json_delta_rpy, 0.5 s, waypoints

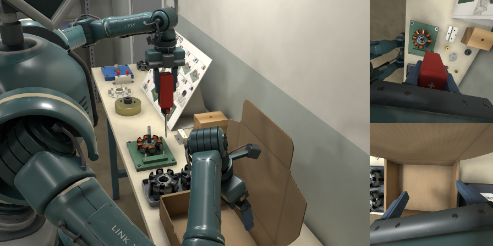R 417 -178 149, 36 10 -93, 26 -97 0, 110. L 408 287 239, 0 -7 -100, 100 -1 0, 42. Base. Camera 96 -741 720, 30 82 -49, 94 -33 3

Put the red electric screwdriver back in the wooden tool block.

{"right": {"position": {"x": -0.3, "y": -0.2, "z": -0.4}}, "left": {"position": {"x": 191.9, "y": 68.1, "z": 24.4}, "rotation": {"roll": 4.8, "pitch": -0.5, "yaw": -0.3}, "grip": 0.28}, "base": {"forward": 0.1, "left": 0.1, "turn_left": 0.0}}
